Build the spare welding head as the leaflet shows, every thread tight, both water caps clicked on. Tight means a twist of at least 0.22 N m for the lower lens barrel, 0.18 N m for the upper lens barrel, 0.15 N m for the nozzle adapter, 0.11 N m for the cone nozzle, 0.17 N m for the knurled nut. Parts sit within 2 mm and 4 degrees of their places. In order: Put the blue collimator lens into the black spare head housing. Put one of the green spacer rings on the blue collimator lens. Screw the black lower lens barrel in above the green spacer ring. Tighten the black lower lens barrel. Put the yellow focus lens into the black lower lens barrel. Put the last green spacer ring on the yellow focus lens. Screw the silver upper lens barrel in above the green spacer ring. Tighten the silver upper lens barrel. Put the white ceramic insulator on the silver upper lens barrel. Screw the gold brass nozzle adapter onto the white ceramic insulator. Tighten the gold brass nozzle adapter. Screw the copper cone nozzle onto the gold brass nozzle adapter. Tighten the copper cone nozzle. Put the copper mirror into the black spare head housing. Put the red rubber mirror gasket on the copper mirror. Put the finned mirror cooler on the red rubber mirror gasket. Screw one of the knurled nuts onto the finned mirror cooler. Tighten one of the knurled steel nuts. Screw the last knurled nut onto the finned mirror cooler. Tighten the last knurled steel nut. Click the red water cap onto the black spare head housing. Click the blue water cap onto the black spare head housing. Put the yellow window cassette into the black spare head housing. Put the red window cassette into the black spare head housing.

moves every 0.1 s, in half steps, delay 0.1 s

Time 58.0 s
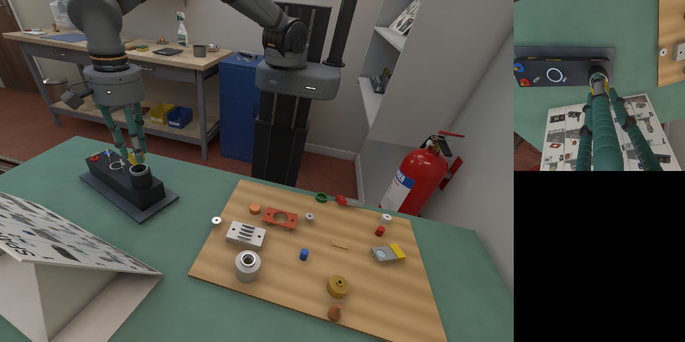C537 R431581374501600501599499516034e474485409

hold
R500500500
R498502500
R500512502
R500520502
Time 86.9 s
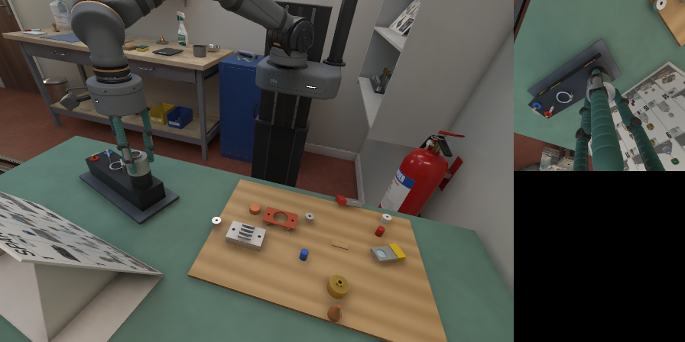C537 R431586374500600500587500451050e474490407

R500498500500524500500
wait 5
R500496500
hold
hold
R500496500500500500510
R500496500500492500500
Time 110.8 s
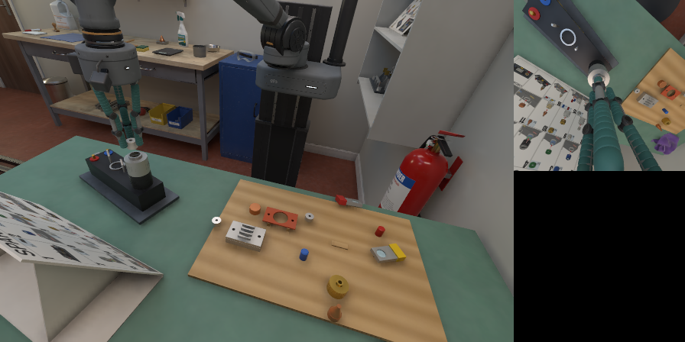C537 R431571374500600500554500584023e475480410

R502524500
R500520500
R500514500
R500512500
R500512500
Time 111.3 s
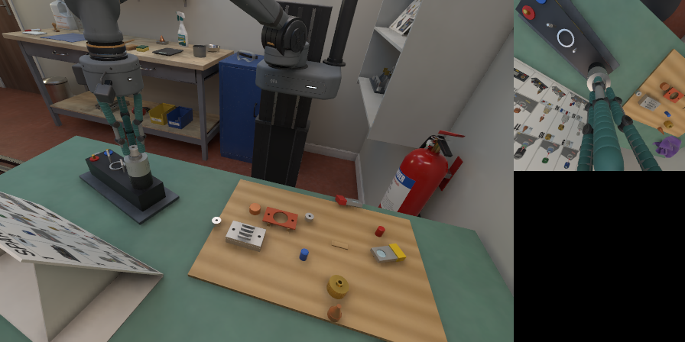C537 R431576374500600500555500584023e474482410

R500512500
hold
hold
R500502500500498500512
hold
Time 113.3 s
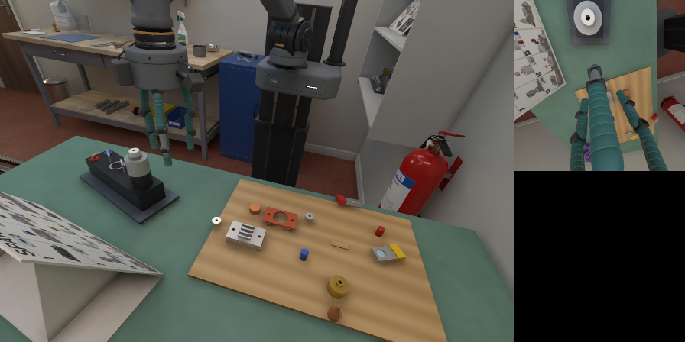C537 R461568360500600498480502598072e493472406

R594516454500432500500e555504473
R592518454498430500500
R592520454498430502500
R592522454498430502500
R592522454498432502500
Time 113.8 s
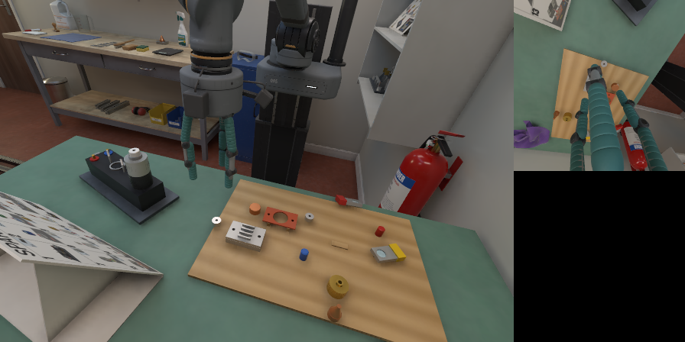C537 R486573348500600497424502565072e507472399

R589524456498432502500
R591526456498432502500
R589528456498432502500
R589530456498432502500
R587532455498432502500
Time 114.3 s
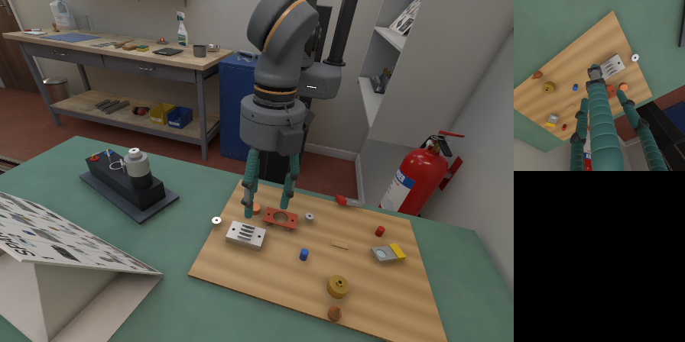C537 R511580336500600496400501506072e520477390

R587534455498432502500
R587538457498430502500
R585540457497432503500
R583542456495432503500
R581546458496432501500
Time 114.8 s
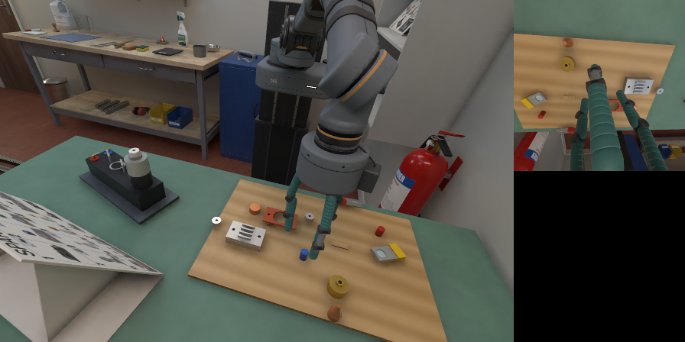C537 R535590324500600496417498444072e532489382

R574554461496434501500
R563558464497440503500
R542552474498458502500
R522540484498480500500
R506522491
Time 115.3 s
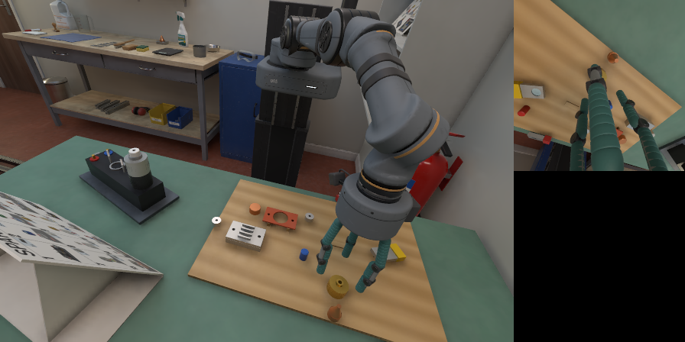C537 R551604316501600495455496411072e543510376

R501506496498500500500
hold
R500500500
hold
R498502500498500500482
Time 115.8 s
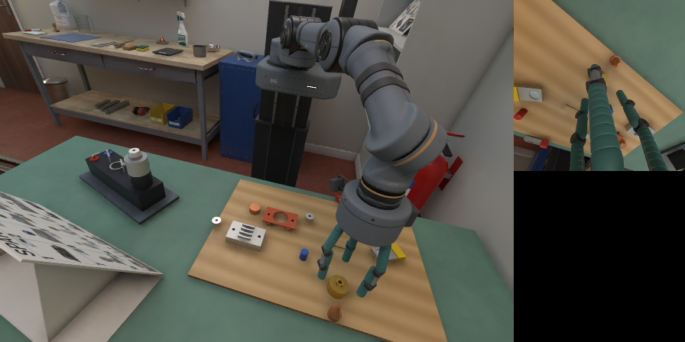C537 R552605316501600494456495410072e543514375

R498510498
R498522498498502500500
R499534496
R501536496
R500530498
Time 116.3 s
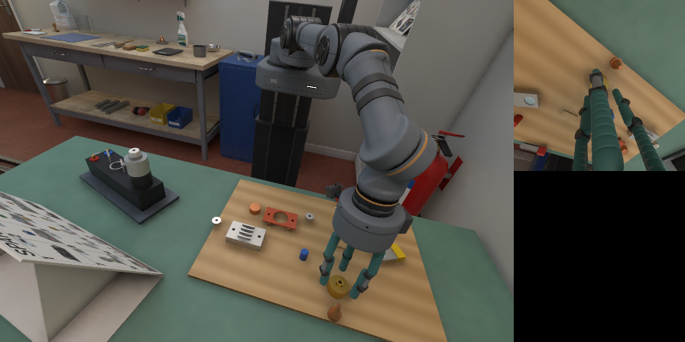C537 R551611315501600493455494411054e543516375

R500520498
R500510498
hold
hold
R500500500500500500478
hold
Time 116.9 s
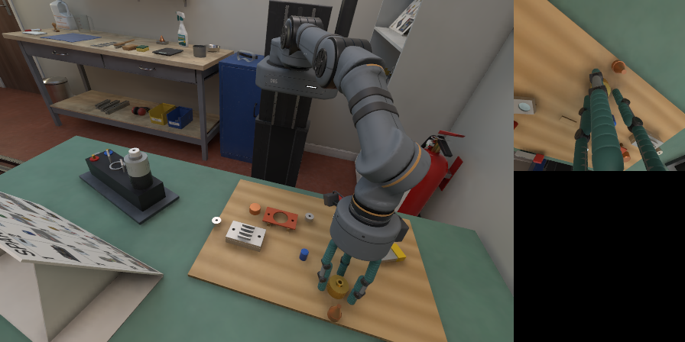C537 R551614315501600493455494411054e543521375

hold
hold
hold
hold
hold
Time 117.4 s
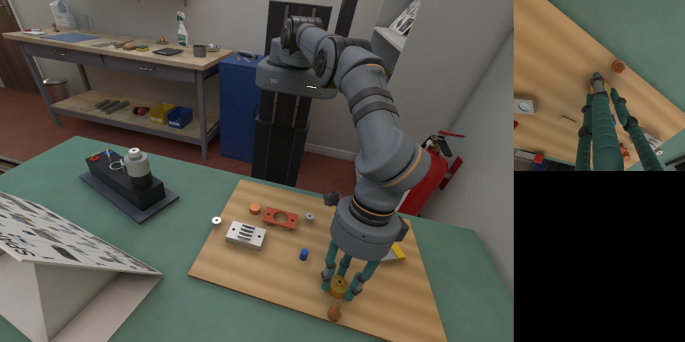C537 R552614315501600493455494411039e543521375

hold
R500502500500500500504
hold
hold
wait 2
R498480502
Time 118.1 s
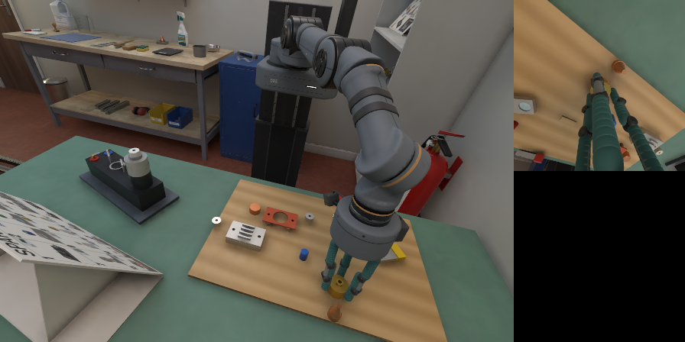C537 R552614315501600493455494411038e543521375

R492458507
R474438515500498500500
R453430529500494500500
R432432539500494500500
R419438544502494500500
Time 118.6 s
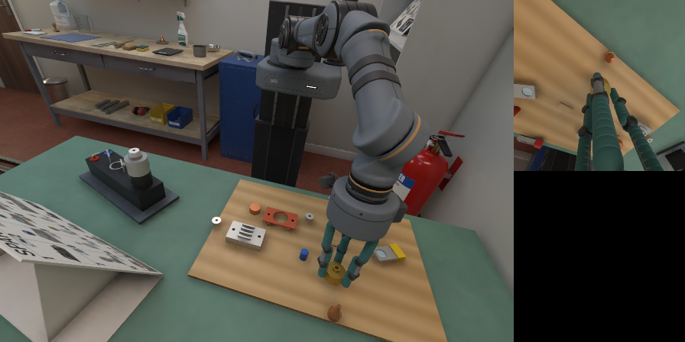C537 R546603318501600492457493410038e539504377

R412446547504494501500
R412452549504494499500
R410456548502492500500
R408458548502492500500
R406460547502494500500
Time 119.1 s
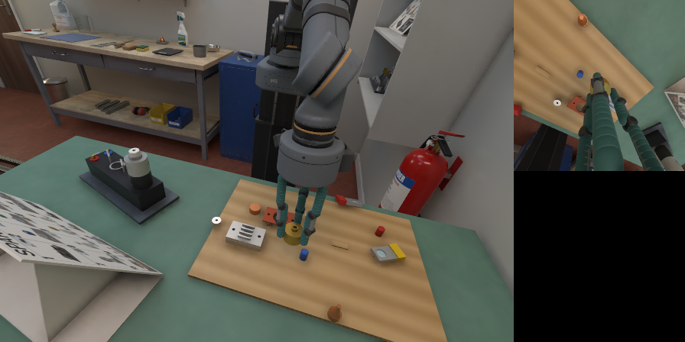C537 R523589330502600492463493407038e523483385

R406462547502494500500
R406466547502494500500e450468534
R406466547502494500500
R408468548502494500500
R404470549502492500500
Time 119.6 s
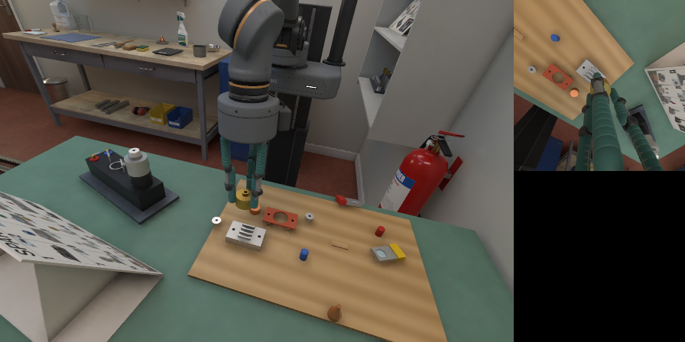C537 R498579342502600492469494405038e508473396

R404472549502492500500
R404472547502494500500
R406474547500494500500
R404476547500494500500
R404480549500494500500
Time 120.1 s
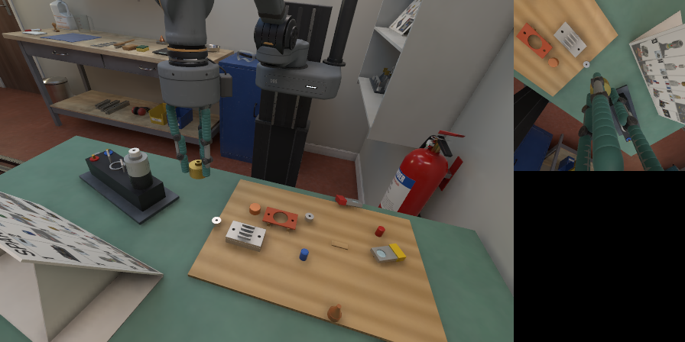C537 R472571355503600493476494403038e492468406

R402480549500494500500
R402484549500494500500
R402490549502494502500
R406498546502494502500
R416506541500494500500
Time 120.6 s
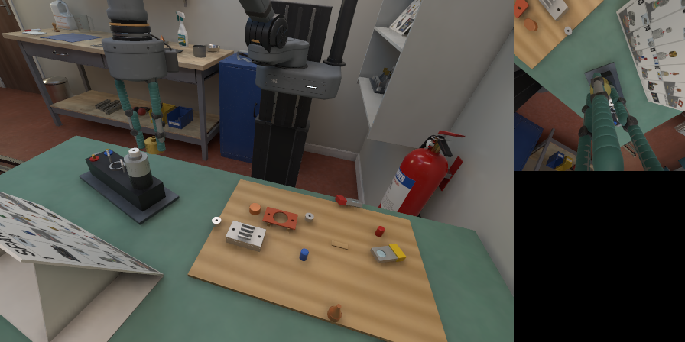C537 R445567368503600494481494402038e477469415

R441518528
R464524515500498502500
R487516503
R498506500
hold
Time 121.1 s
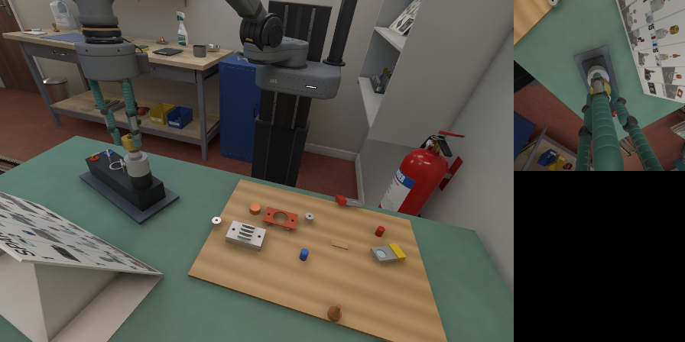C537 R431571374503600494485495401038e467474418

hold
R500506500506500501500
R500516498511500504500
R503520497509500506500
R502520498503502503500
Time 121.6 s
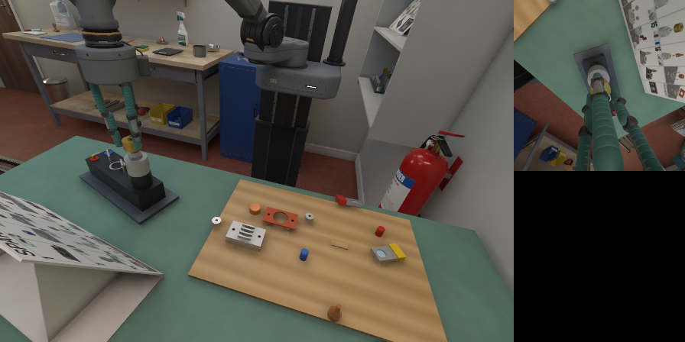C537 R431572374502600498485498401038e467476415

R500512502502516500500
R498508502500532500500
R500504500500538500500
R502502498500538500500
R502500500500538500500
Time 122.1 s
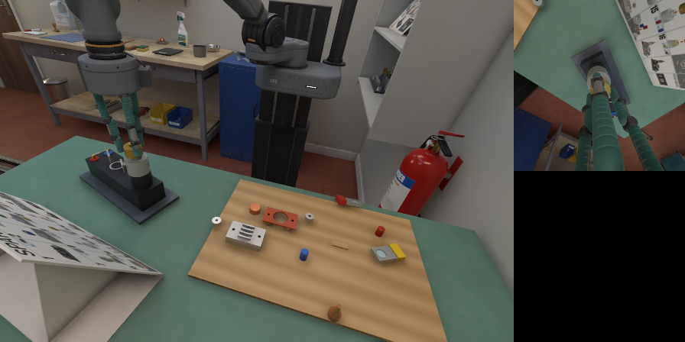C537 R431576374500600500466500406038e467477414

R500502500500538500500
R500502500500538500500
R500502500500538500500
R500502500500538500500
R500504500500536500500
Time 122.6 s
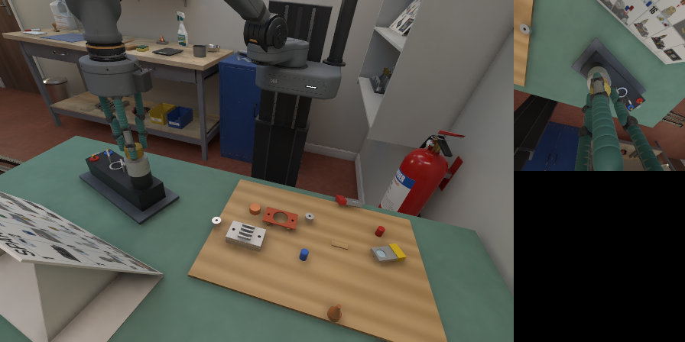C537 R431576374500600500435500424038e468478413

R500504500500524500500
hold
hold
R500500500500546500500
R500500500500592500500
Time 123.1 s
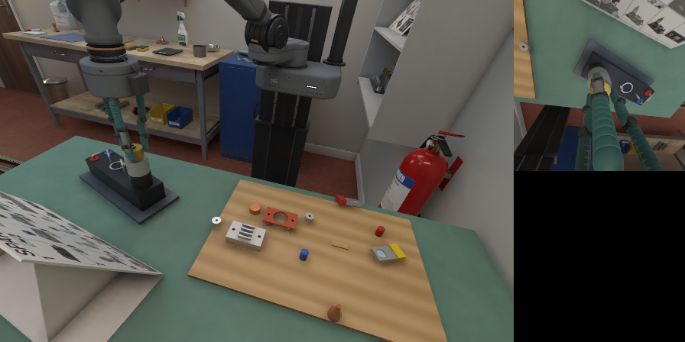C537 R431577374500600500422500437038e468478412

R500500500500608500500
R500500500500610500500
R500500500500610500500
R500500500500610500500
R500500500500608500500
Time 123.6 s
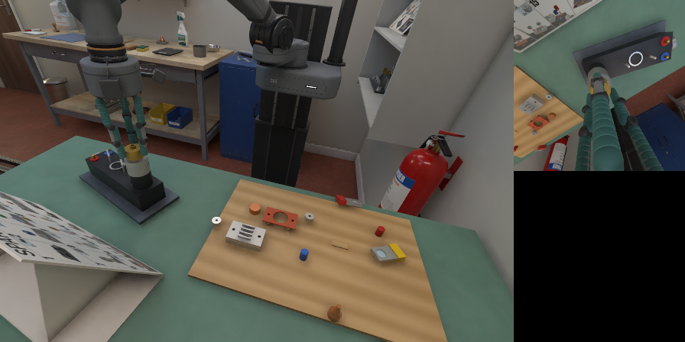C537 R431577374500600500404500527038e470479411

R500500500500610500500
R500500500500610500500
R500500500498610500500
R500500500498610500500
R500500500500610500500
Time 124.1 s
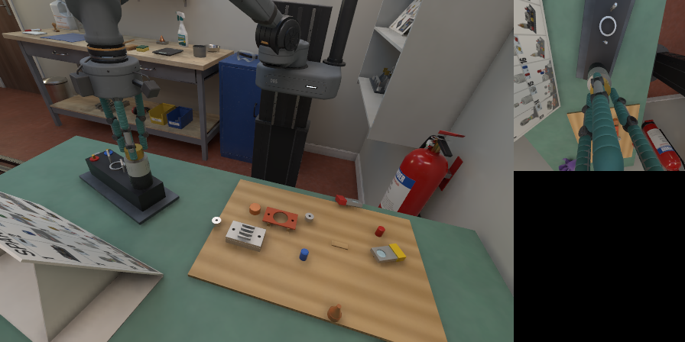C537 R431577374500600500474500597038e472480410

R500500500500610500500e513514495
R500500500500610500500
R500500500500610500500
R500500500498610500500
R500500500500610500500
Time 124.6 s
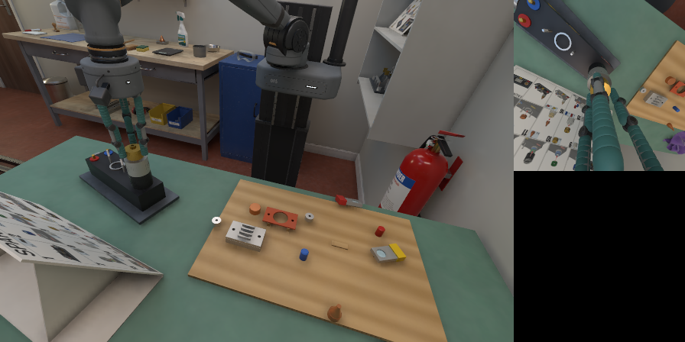C537 R431577374500600500570500571038e475483409

R500500500500612498500
R500500500500610500500
R500500500500610500500
R500500500500612500500
R500500500500604500510
